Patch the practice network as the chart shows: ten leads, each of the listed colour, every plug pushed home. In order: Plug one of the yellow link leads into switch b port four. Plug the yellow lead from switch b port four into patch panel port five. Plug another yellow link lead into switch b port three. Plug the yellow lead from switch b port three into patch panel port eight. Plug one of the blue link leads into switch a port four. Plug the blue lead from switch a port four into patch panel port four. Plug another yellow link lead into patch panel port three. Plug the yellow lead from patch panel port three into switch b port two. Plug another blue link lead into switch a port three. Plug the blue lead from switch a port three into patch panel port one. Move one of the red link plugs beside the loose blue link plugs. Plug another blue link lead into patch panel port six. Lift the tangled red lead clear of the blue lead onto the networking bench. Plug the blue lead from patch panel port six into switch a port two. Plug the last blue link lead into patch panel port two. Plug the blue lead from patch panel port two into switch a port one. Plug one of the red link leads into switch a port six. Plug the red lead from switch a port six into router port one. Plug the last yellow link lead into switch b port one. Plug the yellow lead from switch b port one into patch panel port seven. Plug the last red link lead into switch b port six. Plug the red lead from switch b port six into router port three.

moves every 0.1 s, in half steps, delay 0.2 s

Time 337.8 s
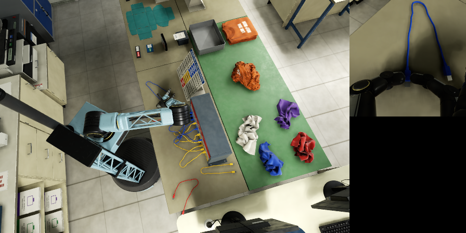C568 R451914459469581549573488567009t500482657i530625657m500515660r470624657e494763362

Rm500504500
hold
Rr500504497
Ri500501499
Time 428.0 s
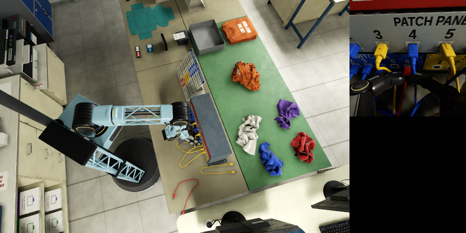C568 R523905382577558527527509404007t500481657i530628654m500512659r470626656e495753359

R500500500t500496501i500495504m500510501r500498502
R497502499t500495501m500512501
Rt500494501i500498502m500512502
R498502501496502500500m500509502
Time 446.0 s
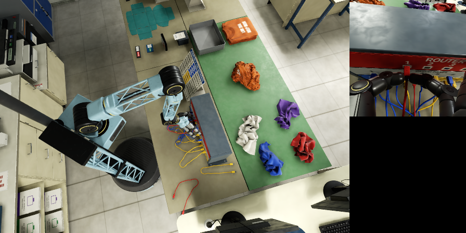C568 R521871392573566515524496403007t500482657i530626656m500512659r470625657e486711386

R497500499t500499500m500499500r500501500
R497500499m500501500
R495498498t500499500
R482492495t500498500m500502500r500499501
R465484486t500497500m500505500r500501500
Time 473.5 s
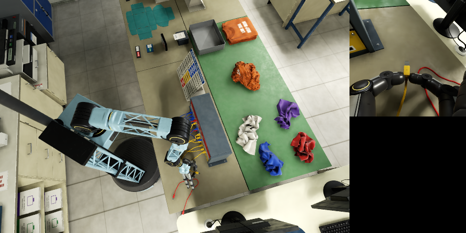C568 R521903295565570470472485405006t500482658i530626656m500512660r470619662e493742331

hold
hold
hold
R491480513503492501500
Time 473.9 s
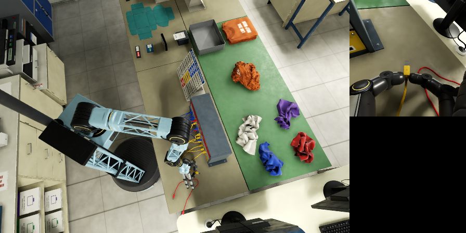C568 R521903295565570470472485405006t500482658i530626656m500512660r470620661e493742331

R483458530504486500500
R478442543504480500500
R476444551506476499500
R480450560507474501500
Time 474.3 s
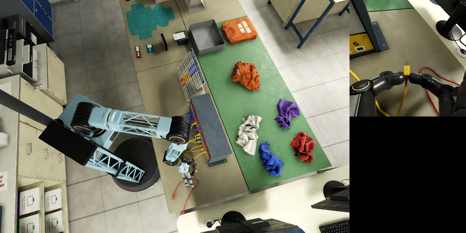C568 R519897299567570475478487403006t500482658i530626656m500512660r470619662e493737330

R485458567507472501500
R492470577507470501500
R496478580507470501500e500480524
R498482580507470501500
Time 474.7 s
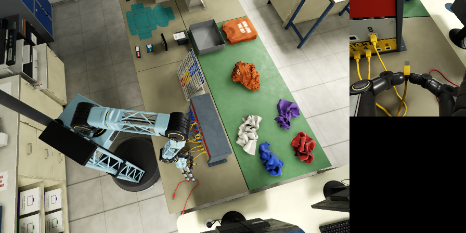C568 R515887314569572492498491400006t500482658i530626656m500512660r470619662e493726333

R503484581506470499500
R511492579507474501500
R524502575505480502500
R544512561503488501500
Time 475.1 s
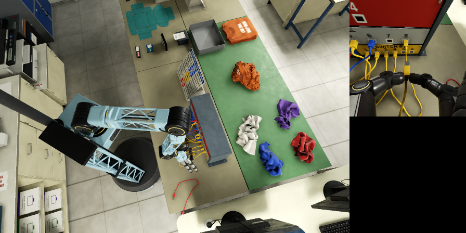C568 R515884329569572507516494401006t500482658i530626656m500512660r470619662e493723337

R555518547
R555514527
R543508517
R524502509
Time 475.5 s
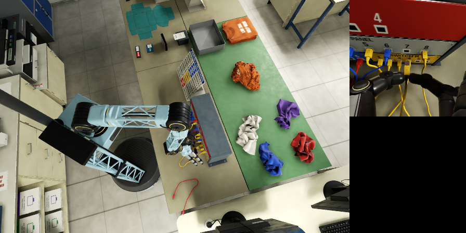C568 R524887341568572513523496403006t500482658i530626656m500512660r470619662e493723343

hold
hold
hold
R502500499e501500506
R505500497
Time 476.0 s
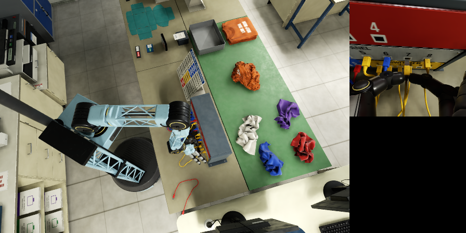C568 R529887342568572513523496403006t500482658i530626656m500512660r470619662e493723344

R506500499498500501500
R507498501
R508498503
R508498503
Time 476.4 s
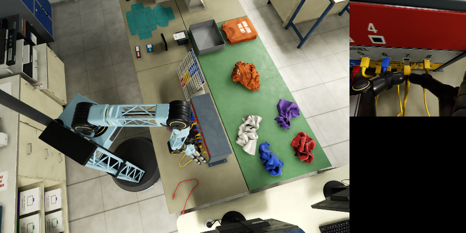C568 R530887342568572513523496403006t500482658i530626656m500512660r470619662e494723346

R507500501
R505500502
R504500503
hold
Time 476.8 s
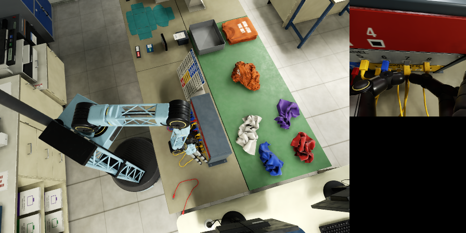C568 R531887342568572513523496403006t500482658i530626656m500512660r470619662e494723346

R503500501
hold
R503500501502500499500
R507502501506500495500
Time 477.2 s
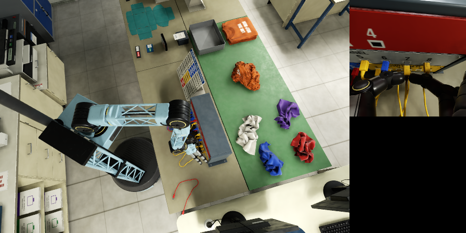C568 R531887342568572513523496403006t500482658i530626656m500512660r470619662e494723346

R512502503511500490500
R518504505508498489500
R520504504505498491500
R522504505r500506495
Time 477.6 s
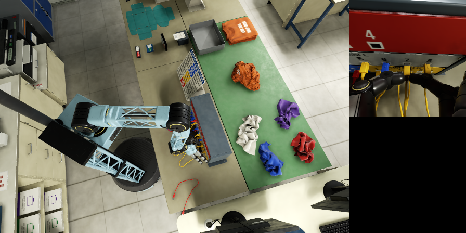C568 R533888343571569517523499403006t500482658i530626656m500512660r470619662e494726342

R522502505503500496500
R520502506
R515504504r500505495
R510504502i500502498r500503497
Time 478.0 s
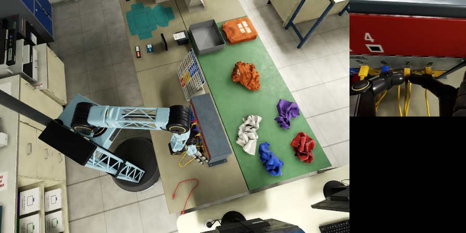C568 R535888343572567518524500403007t500482657i530626656m500512660r470624658e494727341

Ri500505495r500503497
Rt500505498i500503497m500492497
R504502500t500502499i500499500m500497499r500501499
R499500498t500499500i500497503m500501500r500500501
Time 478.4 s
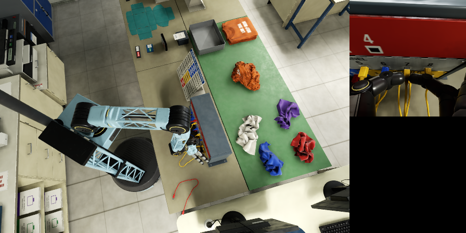C568 R535888343572567518524500403007t500482657i530629653m500512660r470624657e494727341

R497500499
Rt500498500i500499502r500501499
R493502499504502503500i500499501m500502500
R490502498510506506500t500496500m500504500
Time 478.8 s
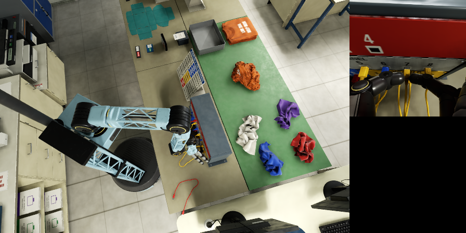C568 R535887343573566518524500403008t500481657i530627655m500513660r470624658e494727340

R485504496515508508500t500495500m500508500
R483504497518508509500i500500499
R483504497516508510500t500499500m500504500
R488502499512506507500t500500501m500502501
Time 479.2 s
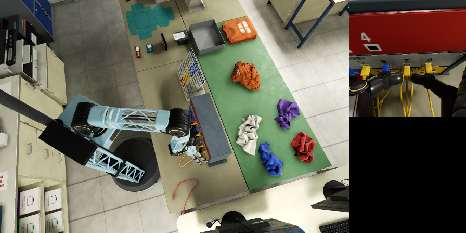C568 R532888343570568520519510402019t500477657i530624658m500519660r470625657e493726334

Rt500501501i500505496
R498500501504500503500i500505496
Rm500499500
Ri500502498
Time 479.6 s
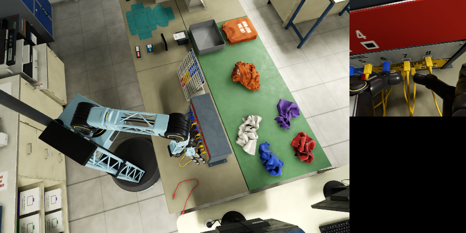C568 R530889343568570522515516403021t500477658i530623659m500521660r470625657e492726330

Rt500502500m500498500
Rt500505500m500495500
Rm500495500
Rt500504500m500495500
Rt500503500m500496500
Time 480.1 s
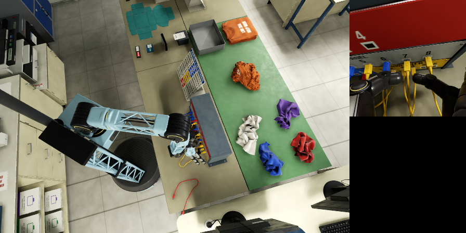C568 R530889342568570523515517403015t500480658i530625657m500518660r470625657e492725330

Rt500500499m500497498
Rt500505496i500495504m500490494r500497503
Rt500502500i500499500m500499500r500500499
Rt500502499i500499501m500496499r500499501
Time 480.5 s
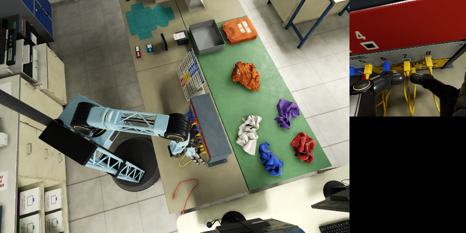C568 R530889342568570523515517403007t500483658i530625657m500514660r470625657e492725330

Rt500506497i500495504m500492496r500496504
Rt500500501i500502499m500503502r500501499
R507500501
R512500503t500498502m500507503
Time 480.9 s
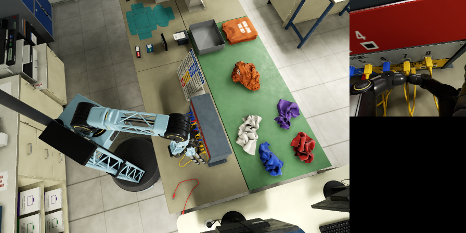C568 R530889342568570523515517403000t500486656i530620660m500507657r470622660e492725330

R515500504t500499501i500501499
R515502504m500501501
R518504505
R520506504t500497504i500502498m500499500e503506516
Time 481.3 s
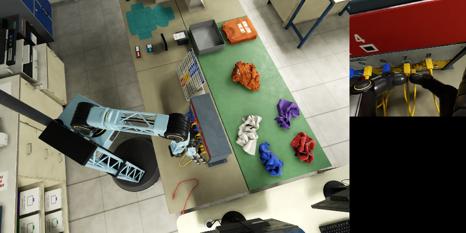C568 R532888343568570523515517403004t500486656i530624657m500514660r470624657e492725330

R515506504e502506510
Re501504502
R505500502
hold
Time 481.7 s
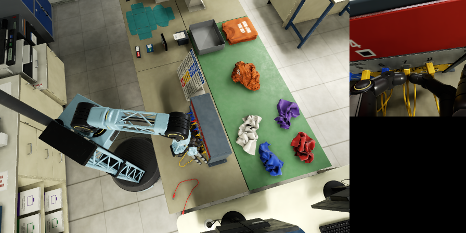C568 R534889343568570523515517403004t500485658i530623659m500513660r470624657e492726332

hold
hold
Rt500499500m500502500
Rm500503501
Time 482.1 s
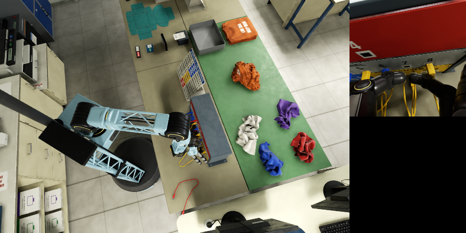C568 R534889343568570523515517403004t500484659i530623659m500512660r470624657e492726331

R500502500t500495500m500507501
R496500497500500500500t500490501m500512501
R495500498t500489501m500513501
R495500498t500490500m500512501
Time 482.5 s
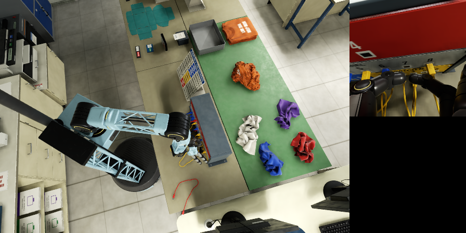C568 R534889343568570523515517403005t500484658i530623659m500513659r470624657e492726331

R487498495497500499500
R473492489495500498500t500500499m500508502
R451486481490500498500t500503500
R434484473484498499500t500504500m500500501
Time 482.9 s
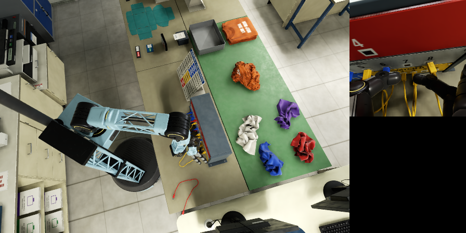C568 R532889343568570522515516402027t500473658i530623659m500523659r470624657e492725332

R429486463479498497500m500495500
R432490455473498495500m500494500e506508537
R445496459476498496500e506516537
R459498469480498496500
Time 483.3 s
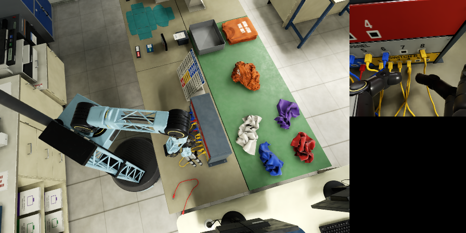C568 R520885336569571514516504401024t500476658i530623659m500524661r470624657e493724336

R476500482488498497500
hold
R499500498
hold
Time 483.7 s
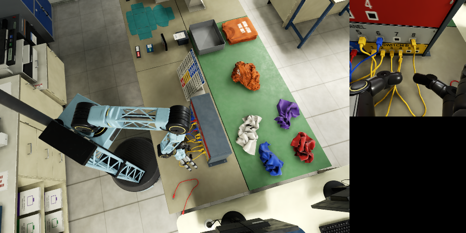C568 R513885331571570507518492402021t500477658i530623659m500521661r470624657e493726340

R497500499501502502500
R486508507500506509500
R470518512499512516500
R454530520499518525500
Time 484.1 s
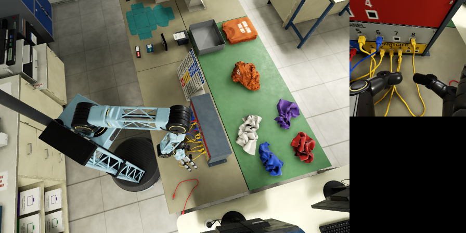C568 R512885330570571506517492402021t500477658i530623659m500521661r470624657e494726341

R447536523497520530500
R446550526497520532500
R449562524500518529500
R465566519500512520500
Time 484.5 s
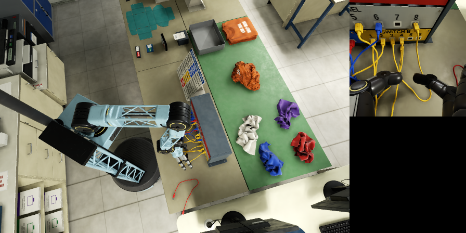C568 R504891333559580499508493401021t500477658i530623659m500521661r470624657e494725345

R485558509e505550520
R494538507
hold
hold
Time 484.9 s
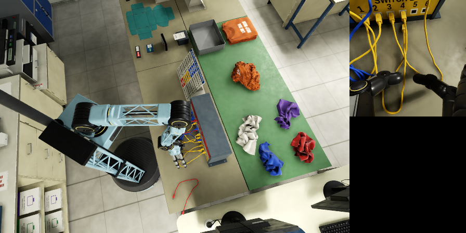C568 R497905337548588494500493400021t500477658i530623659m500521661r470624657e495734350

hold
R500520500
R500538500
R500542500
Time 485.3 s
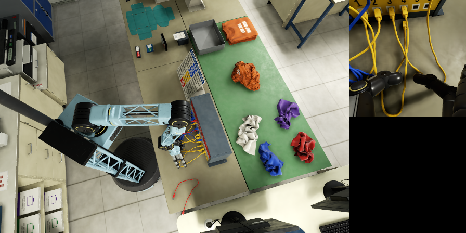C568 R496905337547588494500493400021t500477658i530623659m500521661r470624657e495734351

R500530500
R498518501
hold
hold
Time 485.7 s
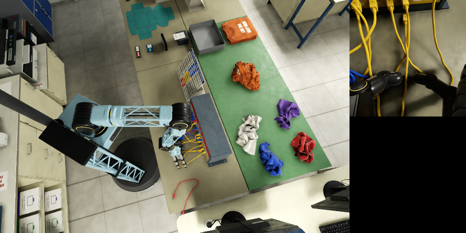C568 R497913337547588494500493400021t500477658i530623659m500521661r470624657e495741350

hold
Rt500501500i500502498m500496499
Rt500503500m500494500
hold
Rt500504500m500495500
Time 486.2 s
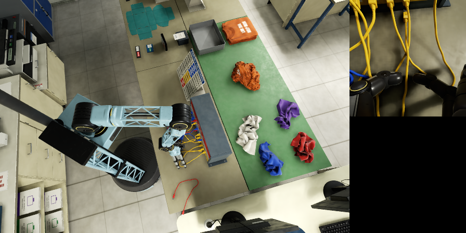C568 R496913337547588494500493400017t500477658i530622659m500518660r470624657e495742350

Rt500504500m500494500
Rt500504500
Rt500504500m500495500
Rt500505500m500495500
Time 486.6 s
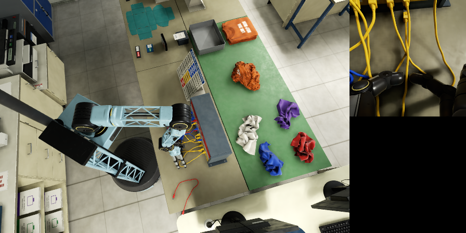C568 R496913337547588494500493400007t500482658i530622659m500512661r470624657e495742350

Rt500505499m500494499
Rt500505499m500494499
Rt500501498m500498498
Rt500508495i500500499m500488493r500497503
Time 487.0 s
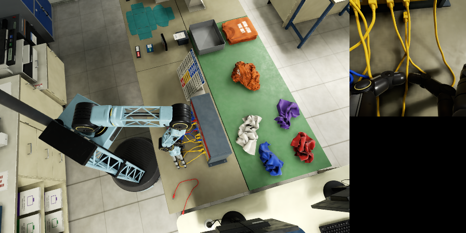C568 R496913337547588494500493400001t500484659i530622659m500509661r470624657e495742350

Rt500514491i500497502m500479485r500493506
Rt500518488i500494505m500473480r500493506
Rt500517489i500494505r500492506
Ri500495504m500474482r500492506
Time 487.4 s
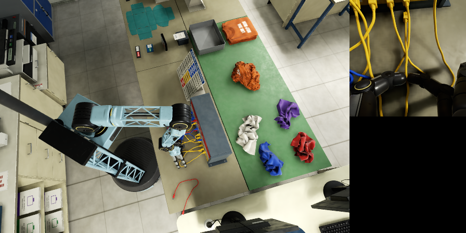C568 R496913337547588494500493400000t500486658i530615665m500508659r470619662e495742350

Rt500515491i500495503m500476484r500492506
Ri500496503r500492505
Rt500516490m500474482r500492505
Rr500492505
